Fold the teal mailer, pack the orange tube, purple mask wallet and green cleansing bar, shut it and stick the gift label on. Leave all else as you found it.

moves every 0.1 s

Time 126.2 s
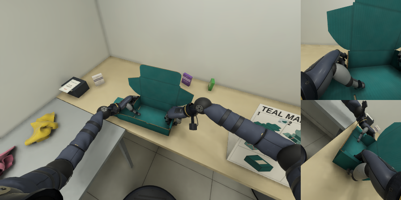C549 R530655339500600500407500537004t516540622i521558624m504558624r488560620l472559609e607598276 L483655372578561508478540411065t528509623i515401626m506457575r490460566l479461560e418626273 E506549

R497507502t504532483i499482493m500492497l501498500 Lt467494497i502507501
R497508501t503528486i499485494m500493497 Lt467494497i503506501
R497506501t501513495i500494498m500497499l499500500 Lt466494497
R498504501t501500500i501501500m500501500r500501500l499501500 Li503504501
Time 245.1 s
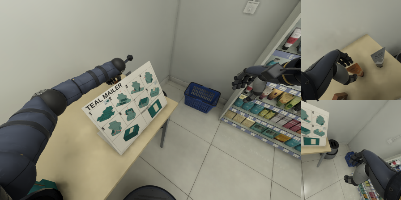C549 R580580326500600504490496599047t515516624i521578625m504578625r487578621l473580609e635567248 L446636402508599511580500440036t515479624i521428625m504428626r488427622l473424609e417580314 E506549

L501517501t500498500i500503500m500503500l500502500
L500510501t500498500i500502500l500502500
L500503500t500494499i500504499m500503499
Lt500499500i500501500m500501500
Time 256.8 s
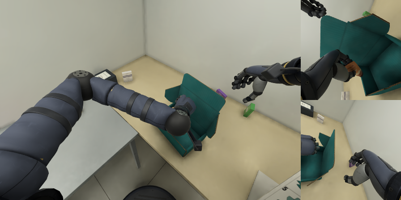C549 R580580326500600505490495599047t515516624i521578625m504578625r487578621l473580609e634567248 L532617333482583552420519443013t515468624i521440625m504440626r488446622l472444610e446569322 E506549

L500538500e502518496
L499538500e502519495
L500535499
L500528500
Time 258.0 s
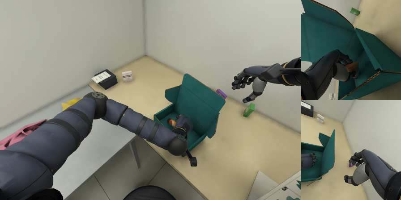C549 R580580326500600505490496599047t515516624i521578625m504578625r487578621l473580609e634567248 L536645329482583553420519443012t515468624i521441625m504440625r488446622l472444610e453586317 E506549

L506512495
L506513495
L505512496
L504511497t501489497r500502499
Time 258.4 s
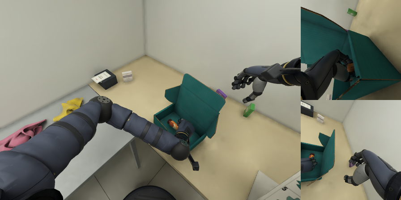C549 R580580326500600505490496599047t515516624i521578625m504578625r487578621l473580609e634567248 L539651327482583553420519443012t515468624i521441625m504440625r488446622l472444610e456589314 E506549

L504510498
hold
L500502499
hold
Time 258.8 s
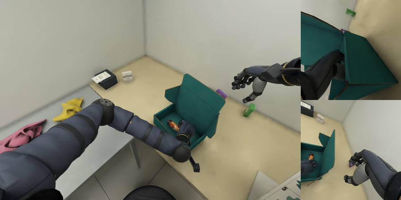C549 R580580326500600505490495599047t515516624i521578625m504578625r487578621l473580609e634567248 L541654326482583553420519443012t515468624i521442625m504441625r488446621l472444610e457591313 E506549

hold
E492497
E468490
E436479
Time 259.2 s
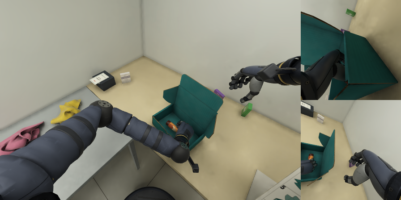C548 R576581329500600505486496599047t515516624i521578625m504578625r487578621l473580609e634567253 L537654327480583552422519440012t515468624i521442625m504441625r488446621l472444610e454591312 E504548

E407470
E393465
E400468
E426476
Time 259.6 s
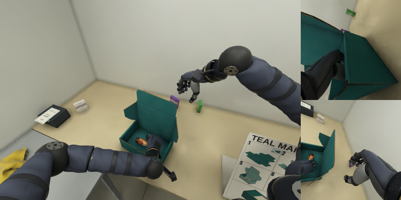C542 R536583349498600504452496588047t515516624i521578625m504578625r487578621l473580609e617569298 L500656333463583542448519417012t515468624i521442625m504441625r488446621l472444610e428593290 E483542

hold
hold
hold
hold
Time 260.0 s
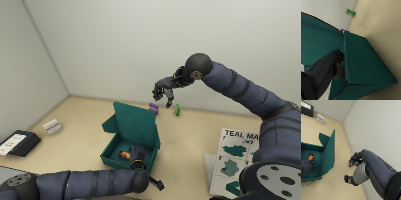C538 R512584353497600504436496577047t515516624i521578625m504578625r487578621l473580609e601571319 L480658331456583534466519408012t515468624i521442625m504441625r488446621l472444610e418595274 E472538

hold
hold
hold
L500500500500500500500
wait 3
L500500500500500500500
hold
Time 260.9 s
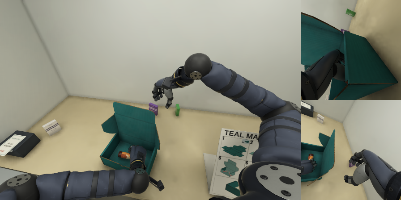C538 R512584353497600504436496577047t515516624i521578625m504578625r487578621l473580609e601571319 L480658331455583534466519408012t515468624i521442625m504441625r488446621l472444610e418595274 E472538

hold
hold
R507502501501504503500r500497500l500497500 L500501500t500492498i499504499m500502500r500501500
R516504502502508507500t501509499i500495500m500498500 L499502500499500499500t500498500i500501500m500501500r500501500
R527507504504513512500t500502500i500497500m500497500r500498500l500498500 Lt500501500i500499500m500499500r500499500l500499500
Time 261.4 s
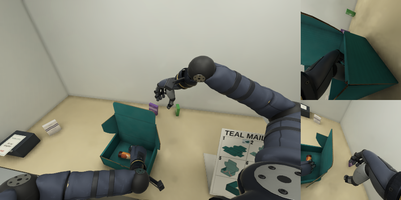C538 R515585354493600505441491580045t515517624i521577625m504578625r487576622l473578609e607568314 L480658331456583534466519408013t515469624i521441625m504441625r488446621l472444610e418595274 E472538

R533509507505517515500t501512498i500494499m500497499 L499502499t500502500i500498500m500498500r500497500l500497500
R535510510505518517500t499498501i500501500m500499500 Lt500503500i500496500m500496500r500496500l500496500
R535511513504518518500e521438446 Lt500504500i500495500m500495500r500495500l500494500
R536512517504518520500e511465458 L498501501t500507500i500492500m500492500r500490500l500488500
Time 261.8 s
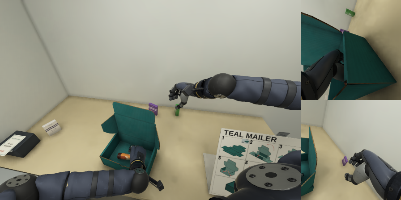C538 R529590359472595517468474591039t515521624i521574625m504575625r487576622l473578609e621543290 L479658331456583533466519408020t515472625i521437625m504437625r488443621l472439610e418595274 E472538

R535514521504519521500t500497500 Li500493500r500490500
R534517526503519521500 Lt500503500r500489500l500492500
R531520530502518521500 L500500500m500498500l500496499
R524523535501517521500
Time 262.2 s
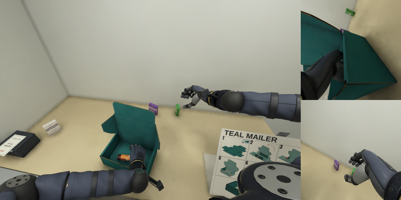C538 R543596370451581532503465594042t515518624i521575625m504576625r487576622l473578609e624544282 L479658331456583533466519408032t515477625i521431625m504431625r487430621l473429610e417595274 E472538

R517525539499517520500 L499499500
R507529545498517520500 L499491500
R497532548497517519500 L499481499
R485533546495514517500 L499473498
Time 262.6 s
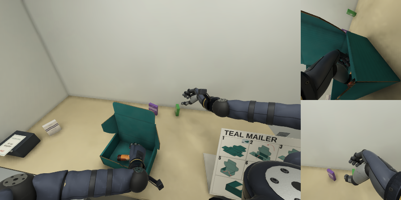C538 R546608389438565544535473590042t515518624i521575625m504576625r487576622l473578609e621556294 L479654331456583533466519408032t515477625i521430625m504430625r487429621l473427609e416593274 E472538

R475533543494512514500 L498467497e492482505
R465532537493510511500 L497457495t500499500e490477506
R458532532493508509500 L495450492499499499500e488475505
R455530527493507506500 L485449490498496495500e479477498
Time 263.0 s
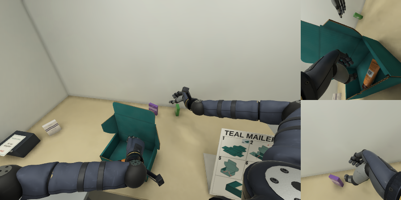C538 R533621406433558547551489586042t515518624i521575625m504576625r487576622l473578609e607566314 L478637328457584533466519408031t515476625i521430625m504430625r487429621l473427609e412584276 E472538

R454527523493505504500 L474451488497492491500e470480490
R460521516494504503500e466522523 L462457485496489488500e461484480
R471514509496503502500e476520513 L455462482495488486500e456487472
R486508503e488512506 L451467480495488487500e454488465
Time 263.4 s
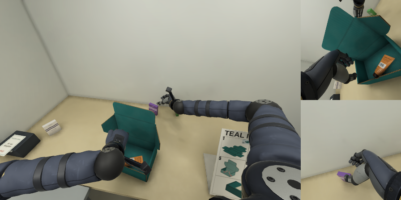C538 R516631413433559546556499583042t515518624i521575625m504576625r487576622l473578609e593575324 L464618322468592523483518403031t515476625i521430625m504430625r487429621l473427609e396577268 E472538

R495501501499500500500 L450471478496489488500e455488459
L448475478496490489500e458488453
R500500499500500500500 L446478478496490490500e461487448
L445480477497490491500e466488444
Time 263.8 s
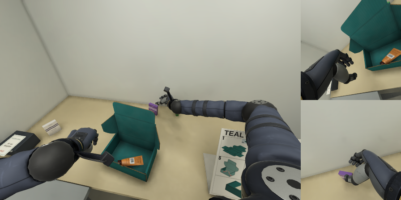C538 R515631414433559545556500583042t515518624i521575625m504576625r487576622l473578609e591576325 L441607312481597513501513401031t515476625i521430625m504430625r487429621l473427609e377572248 E472538

L446481476497491492500e470487440
L446482476497492493500e476485438
L446482477498493494500e482485436
L446483477498493494500e488486436
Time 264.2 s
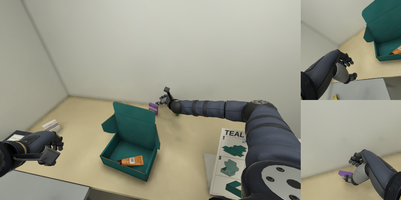C538 R515631414433559545556500583042t515518624i521575625m504576625r487576622l473578609e592576325 L418599302491599508514509401031t515476625i521430625m504430625r487429621l473427609e366566221 E472538

L446483476498493495500
R500500500 L447482476499493496500
L449482478499494496500
L459485482499496497500
